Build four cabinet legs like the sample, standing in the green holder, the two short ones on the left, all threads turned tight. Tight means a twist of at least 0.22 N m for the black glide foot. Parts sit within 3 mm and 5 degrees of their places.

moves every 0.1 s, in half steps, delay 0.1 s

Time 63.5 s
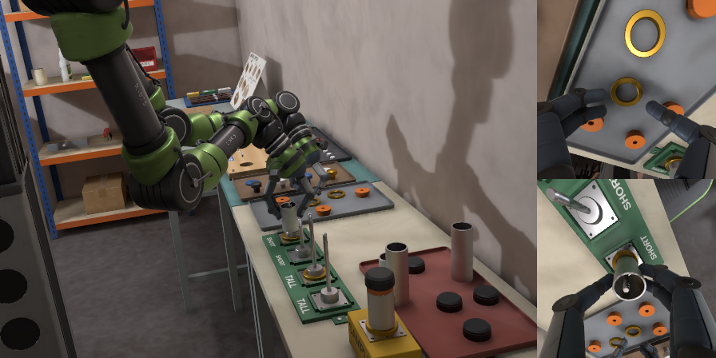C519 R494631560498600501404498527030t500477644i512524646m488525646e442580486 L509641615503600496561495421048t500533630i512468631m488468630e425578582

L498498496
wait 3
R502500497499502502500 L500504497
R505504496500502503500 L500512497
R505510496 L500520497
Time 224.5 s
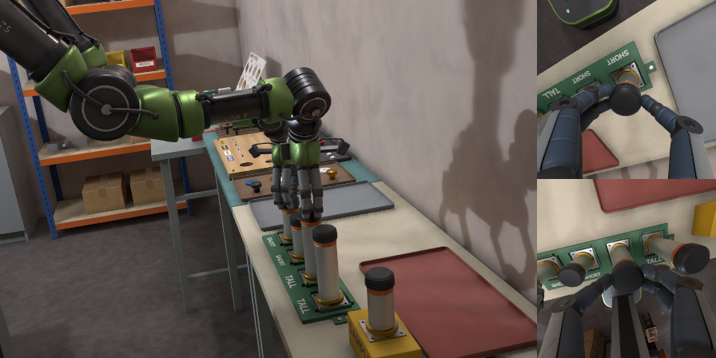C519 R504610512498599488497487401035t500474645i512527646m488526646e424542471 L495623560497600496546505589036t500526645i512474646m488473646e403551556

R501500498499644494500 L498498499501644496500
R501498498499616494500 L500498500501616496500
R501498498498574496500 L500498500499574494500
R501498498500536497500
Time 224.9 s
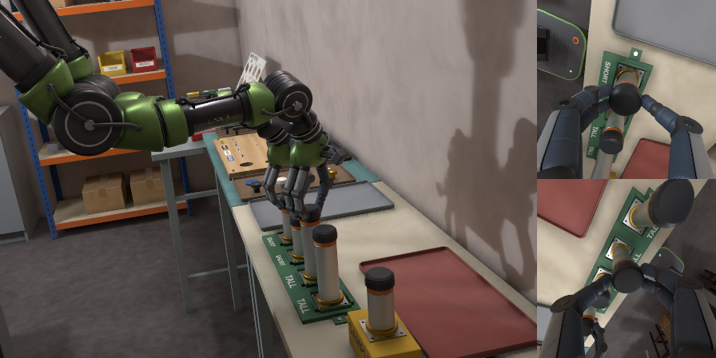C519 R504610512490599492427488433035t500474645i512527646m488526646e417546470 L495623560496600500595504530036t500527645i512474646m488474646e394555559

hold
hold
hold
R497498498498498499500t500510498i500491498m500492498 L498496499500498500500t500489497i500509498m500508498
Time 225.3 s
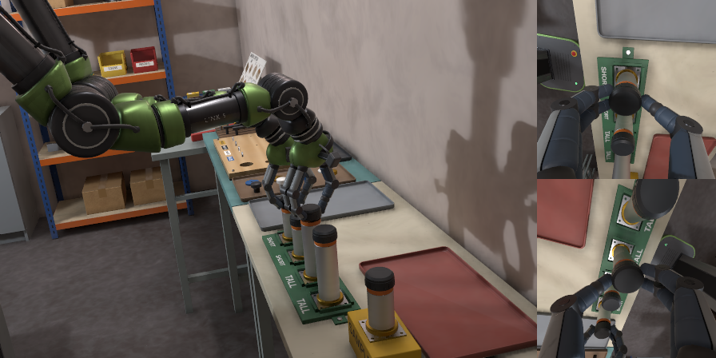C519 R504610512490599494417488445035t500474645i512527646m488526646e416546470 L495623560497600500599503515036t500527645i512474646m488473646e393555560

R497498498498490499500t500503499i500497499m500497499 L498496499500490500500t500496499i500503499m500503499
R496498499500456500500t500499500i500501500m500501500 L497496498500456500500t500501500i500499500m500499500
R496498499500416500500t500498500i500502500m500502500 L497496498500416500500t500502500i500498500m500498500
R496498499502382501500t500497500i500503500m500504500 L497496498500382500500t500503500i500497500m500497500
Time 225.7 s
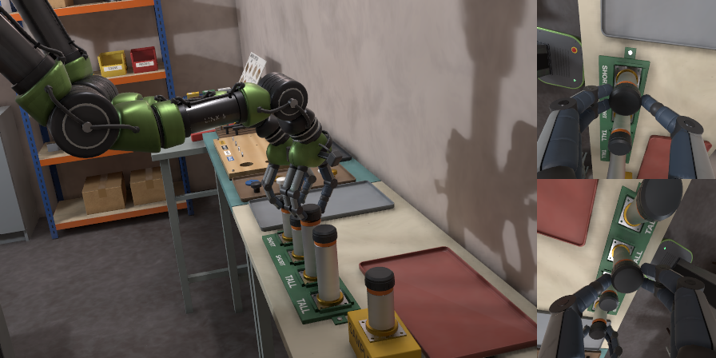C519 R504610512491599492424488436038t500472645i512528646m488527646e416547470 L495623560497600499597503526039t500528645i512473646m488472646e393555559

R496498499502360501500i500504500m500504500 L498498499503360500500t500503500i500496500m500497500
R496498499502350501500t500498500i500503500 L499498502503350500500
R497498500502346501500i500501500 L500498503503346500500
R497496500504344501500 L500496503503344500500
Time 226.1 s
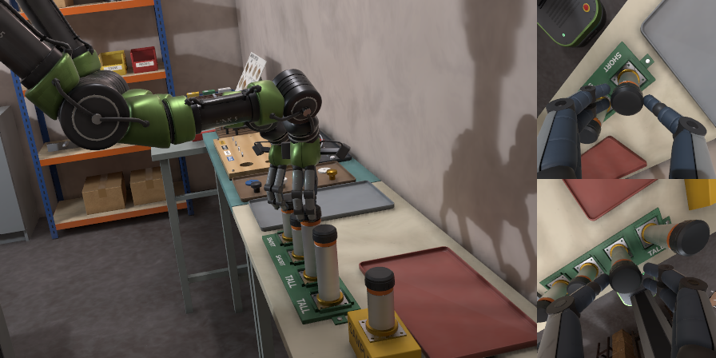C519 R504610512498599487487487402045t500469645i512531646m488530646e421544470 L494623560497600497554504584045t500532645i512469646m488469646e400553557

R497496500503344502500 L499496502503344500500t500501500i500499500m500499500
R496496499503344502500 L497496500503344500500
R496496499502346504500 L496496499502344501500
R494494498502346504500 L494496501500344503500
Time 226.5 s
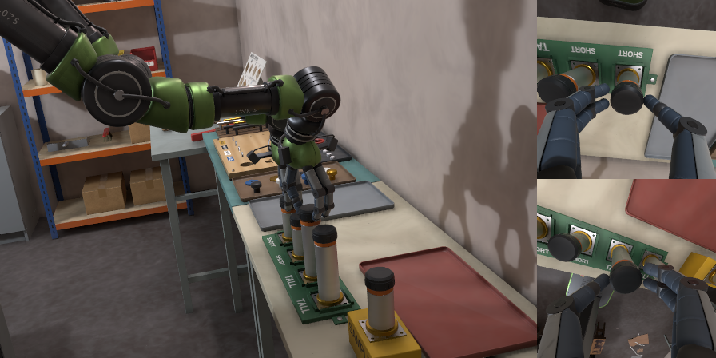C519 R504610512509599490566487426045t500468645i512531646m488531646e430536473 L495623560502600496472504596047t500532645i512469646m488469646e413545554

R494494498500346503500 L494496501500344503500
R492494497500344503500 L494496501499344504500
R494496498500344503500 L493494499499344502500
R495496496500344503500 L494494498499344502500
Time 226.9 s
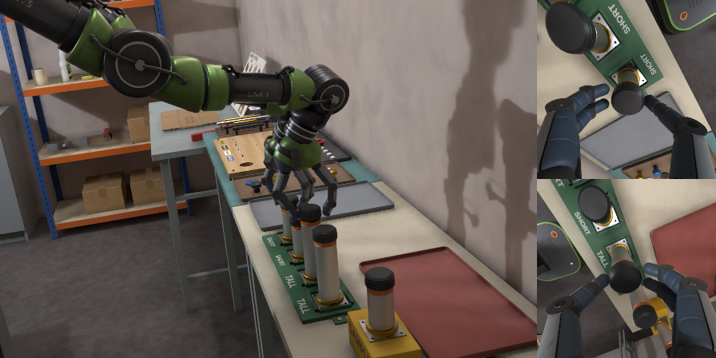C519 R504610512513599500599487500046t500468645i512531646m488531646e438527478 L495623560504600499410504543047t500532645i512469646m488468646e427535556

R495496496499346502500 L492494497497344500500t500501500
R495494496499346502500 L494494498496344502500
R495496496499346502500 L494496498496344502500
R497496498499344502500 L497496498497344500500
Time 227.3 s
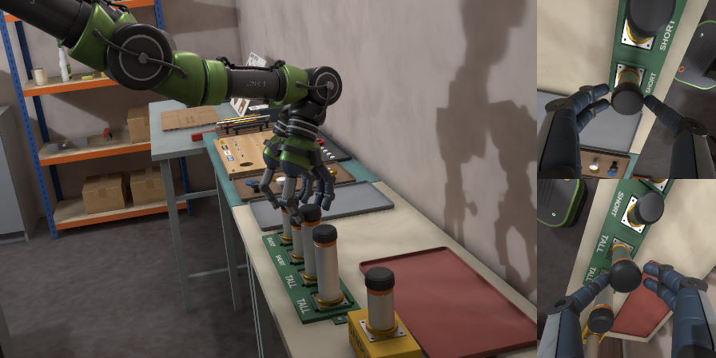C519 R504610512508599510566487574046t500468645i512531646m488531646e437525483 L495623560503600502408504460048t500533645i512469646m488468646e429534562

R497498498497344500500 L497498498497344500500
R497498498498344499500 L496498495497342498500
R497498498498344499500t500499500i500501500m500501500 L498498496497342498500
R498498496500344500500 L498496496497342498500
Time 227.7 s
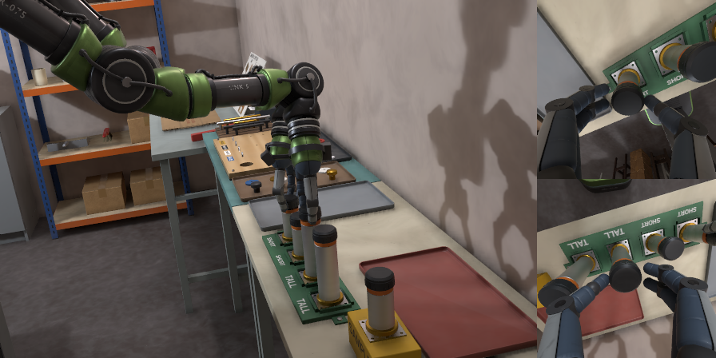C519 R504610512498599513487487598046t500468645i512531646m488531646e429533482 L495623560501600504469504405048t500533645i512469646m488468646e418542566

R500498497498344499500 L498496496497344498500
R500498497498346499500 L500496497498344496500
R498498499501346498500 L500498497500344497500
R500498500501350498500 L501498498501348496500
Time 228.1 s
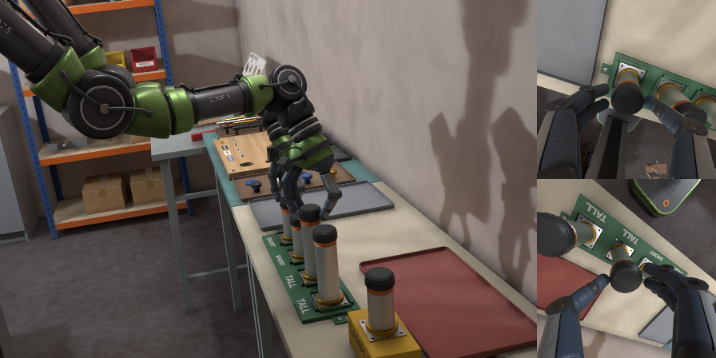C519 R504610512489599507417487555047t500468645i512532646m488532646e421542477 L494623560497600503551505414048t500533645i512469646m488468646e403551565

R500498500501356498500 L502496497501354496500
R501498498502378497500 L504496495501380493500
R501498498502420497500 L505496496501420493500
L502496497
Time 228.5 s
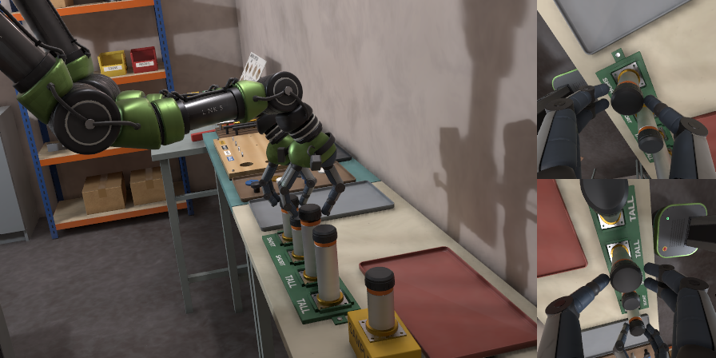C519 R504610512488599498402488484047t500467645i512532646m488532646e416546473 L494623560496600501596504473048t500533645i512469646m488468646e394555562

hold
R497500500
hold
hold
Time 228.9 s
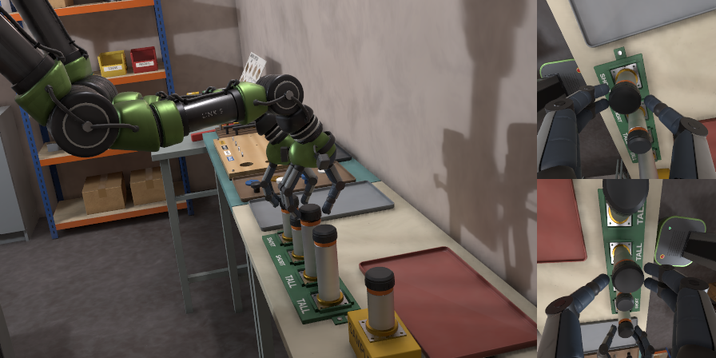C519 R504610512489599497404489473047t500467645i512532646m488532646e416547472 L495622560497600501599503484048t500533645i512469646m488468646e393555561

R496500499500502500500t500503500i500497500m500497500 L497500500500502500500t500497500i500503500m500503500
R497500498500506500500t500504500i500495500m500496500 L497500500500506500500t500496500i500505500m500504500
R497500498500516500500m500496500 L497500500500516500500t500496500m500504500
R498498499500530500500t500504500i500496500m500496500 L498500499500530500500t500496500i500505500m500504500
R498498499500564500500t500500501i500500501m500500501 L497500498500564500500t500496500m500504500
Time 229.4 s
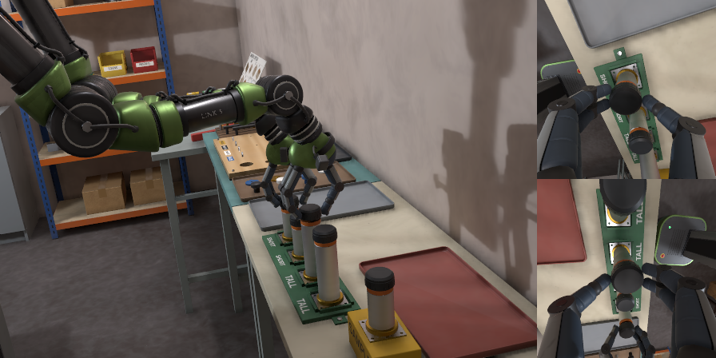C519 R504610512489599498404489476040t500471645i512528646m488528646e415547472 L495623560497600501598503481041t500530645i512472646m488471646e393555561

R497498498500596500500t500510498i500493499m500493499 L498500499500596500500t500496499i500503499
R498498496498626499500t500519494i500485496m500486496 L498500499500626500500t500487496i500510497m500509498
R498498496498642499500 L498500499498642499500t500479493i500516495m500515496
R498498496497650498500t500512497i500489497m500491498 L498498499498650499500t500480494i500514496m500514496
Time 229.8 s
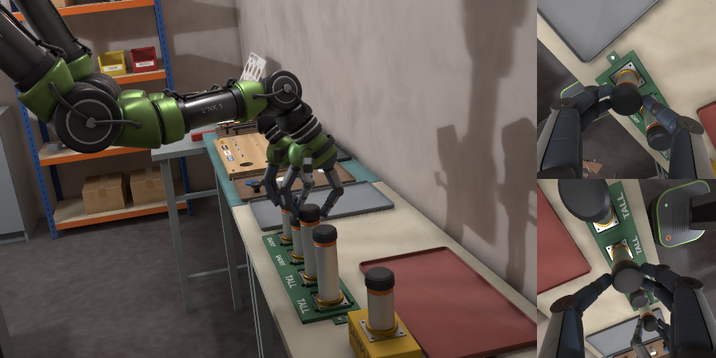C519 R504610512488599503403487518036t500473645i512527647m488526646e417545474 L495623560497600503581504442037t500528645i512474646m488474646e396554563

R498498496497652498500t500512497m500491498 L497498498497652500500i500515496m500515496
R498498496497652498500t500513496i500488496 L497498498497654500500t500482494i500514496m500514496
R497498498498652499500m500490497 L498498499497654500500t500483495
R497498498498652499500i500489497 L497498500499654502500t500484495m500513496
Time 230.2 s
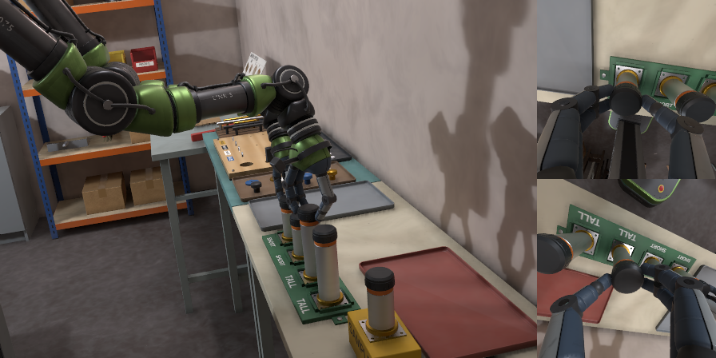C519 R504610511494599511447488584036t500473645i512527646m488526646e423540479 L495623560500600504513504401035t500527644i512475646m488474646e408549565

R495496496497652500500 L497498500499654502500i500513497m500513497
R495496496497652500500 L496498499500652503500
R494496498499652502500 L494496501500652503500i500512497m500512497
R494496498499652502500 L494498501500654503500t500484496
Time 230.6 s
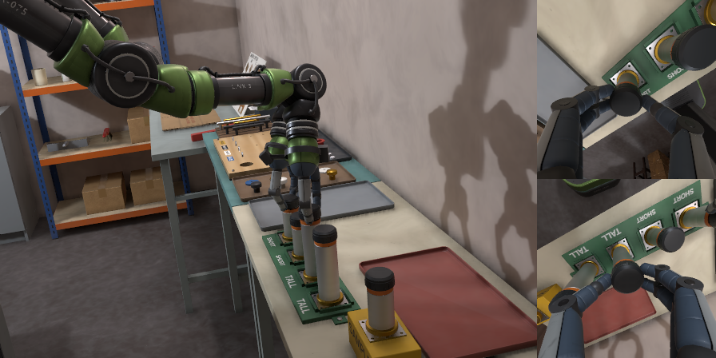C519 R504611512504599512526488596036t500473645i512527646m488525646e432530483 L495623560504600502435504424035t500527644i512475646m488474646e422539565

R494496498499652502500 L494498501502654504500
R494496498500654500500 L494498501503654502500
R496496499500654500500 L496498502503654502500
R494498501500654500500 L496498502502654501500
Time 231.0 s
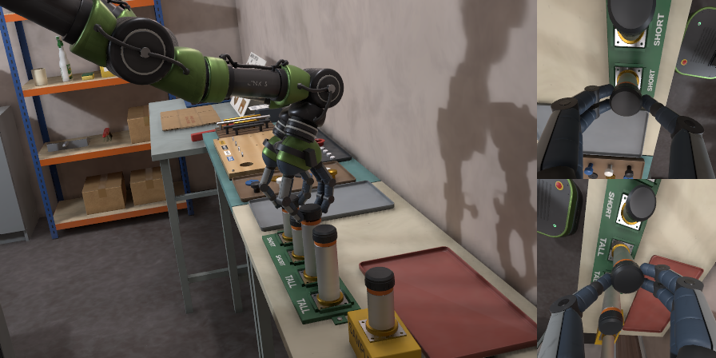C519 R504611512511599505589488545036t500473645i512527646m488525646e439523482 L495623560504600499400504497036t500527645i512475646m488474646e430532561

R494498501500652500500 L497498500503654500500
R494498501502652501500 L497498500503654500500
R497498500503652500500 L499498502504654498500
R497498500503654500500 L499498502504654498500
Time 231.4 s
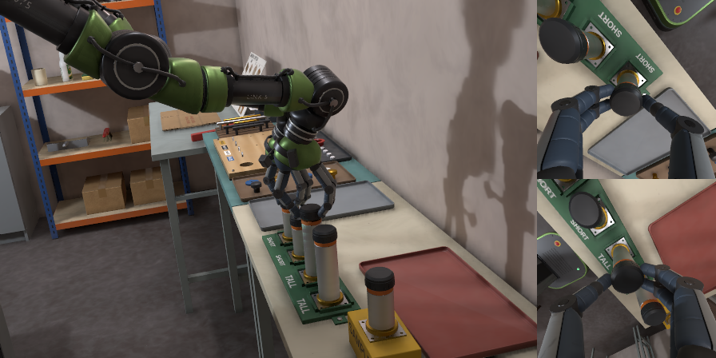C519 R504611512512599495593487464036t500473645i512527646m488525646e436529477 L494623560502600495430504572036t500527645i512475646m488474646e424538556

R497498500501654498500 L499498502504654498500
R498498499501654498500t500514496i500488497 L500498500502654497500
R500498500501652498500 L500498500502654497500
R500498500501652498500 L500498500501654496500t500485496i500511497m500511497
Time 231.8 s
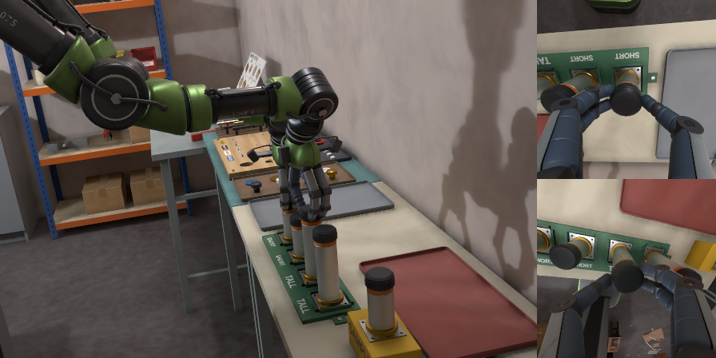C519 R504611512504599488535487407036t500473645i512527646m488525646e428539472 L495623560498600495506505600036t500527645i512475646m488474646e410547555

R500498500501652498500 L500498500501654496500
R500498500500648497500 L500498500501650496500
R500498500500642497500 L500498500502644494500
R500498500500616497500 L500498500501616493500
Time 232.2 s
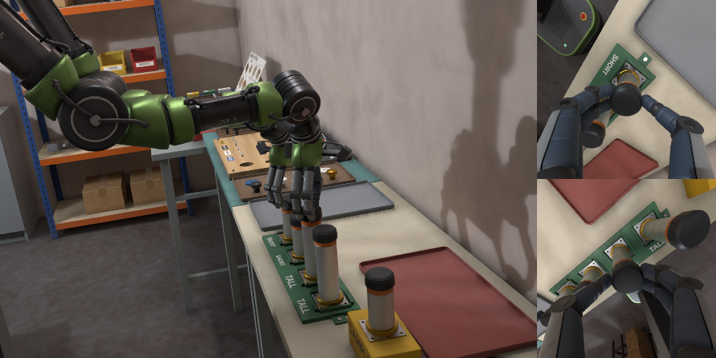C519 R504611512494599489455488411036t500473645i512527646m488525646e420545470 L495623560495600498578505562036t500527645i512475646m488474646e398554557

R500498500500574497500 L503498500501574493500
R500498500500536497500
Rt500509498i500492498m500494499
hold
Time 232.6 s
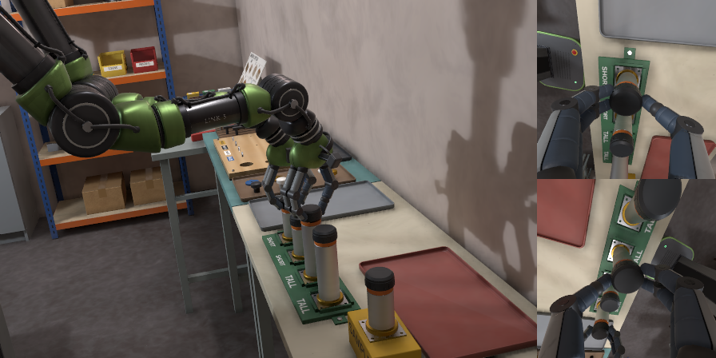C519 R504611512490599494418488444036t500473645i512527646m488525646e416546470 L495623560497600500599503516036t500527645i512475646m488474646e393555559

L498498499
hold
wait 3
R498498496
hold
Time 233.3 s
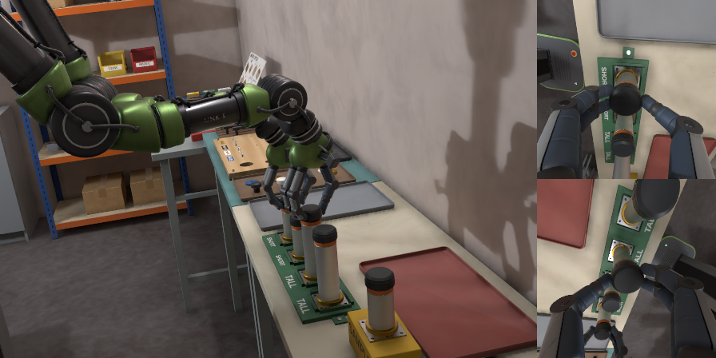C519 R504611512490599494417488445036t500473645i512527646m488526646e416546471 L495623560497600500599503515036t500527645i512475646m488474646e393555560

hold
hold
R498498499500498500500t500507499i500494499m500495499 L498496499500498500500t500489497i500509498m500509498
R498498499500490500500t500502500i500498500m500498500 L498496499500490500500t500496499i500503499m500503499
R497498500500456500500t500499500i500501500m500501500 L498496499500456500500t500501500i500499500m500499500
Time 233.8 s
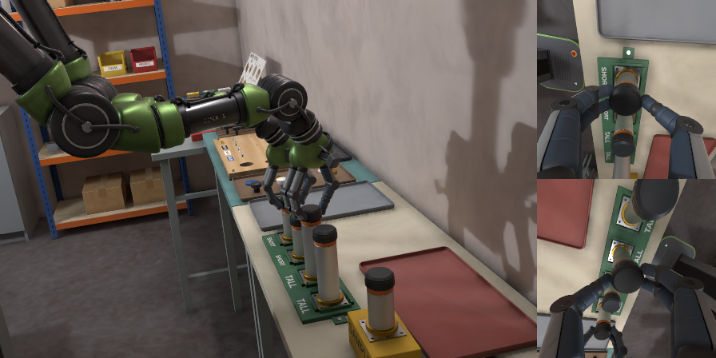C519 R504610512490599494417488445036t500473645i512527646m488526646e416547470 L495623560497600500599503515036t500527645i512475646m488474646e393555560

R496498499500416500500t500498500i500502500m500502500 L498498499500418500500t500502500i500498500m500498500
R496498499502382501500t500497500i500503500m500504500 L498498499500382500500t500503500i500497500m500497500
R496498499502360501500t500497500 L498498499500360500500t500503500i500497500m500497500
R496498499502350501500 L499498502501350498500
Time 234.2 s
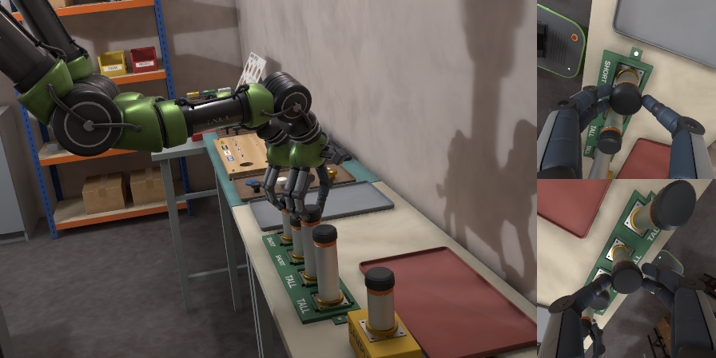C519 R504610512493599490441488420041t500470645i512529647m488528646e418546470 L495623560496600498588504548041t500530645i512473646m488471646e395555558

R496498502502346501500 L499496502503346500500
R496496502503344502500 L499496502503344500500i500498500
R497496500503344502500 L499496502503344500500t500501500i500498500m500499500
R496496499503344502500i500501500m500501500 L497496500502344501500i500498500
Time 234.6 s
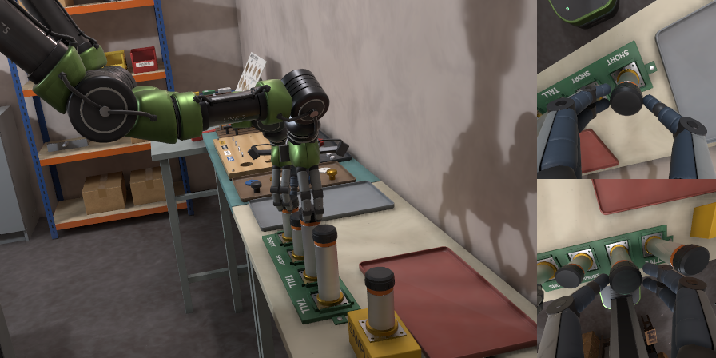C519 R504611512502599487519487403045t500468645i512530647m488530646e426540471 L495623560499600496525504597045t500532645i512470646m488469646e406550555

R494496498503346502500 L497496500502344501500
R494496498502346504500m500501500 L494496501500344503500
R494496498500346503500m500501500 L494496501500344503500
R494494498500344503500 L493496499499344504500
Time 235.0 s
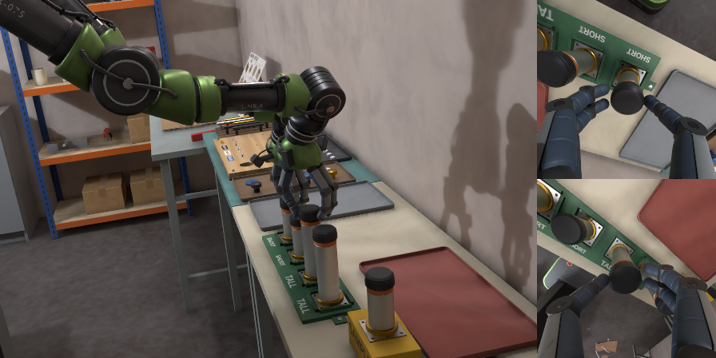C519 R504611512511599494586487450046t500468645i512531647m488531646e435532475 L495623560503600497443504582047t500532645i512469646m488469646e421540555

R494494498500344503500 L493494499499344504500
R494494495500344503500 L493494499498344503500
R494496495499346502500 L494494498499344502500
R495496496499346502500 L494496498497344500500
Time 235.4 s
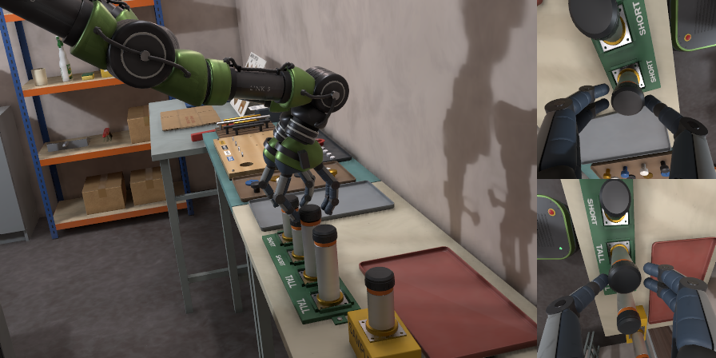C519 R504611512512599504594487531047t500467645i512531647m488531646e439524481 L495623560504600500401504512047t500532645i512468646m488469646e431532559

R495496496497346500500 L494496495497344500500
R497496498497344500500 L494496498497344500500t500501500
R497498498497344500500t500499500 L495496496497344500500
R497498498497344500500i500501500 L497498498497344498500
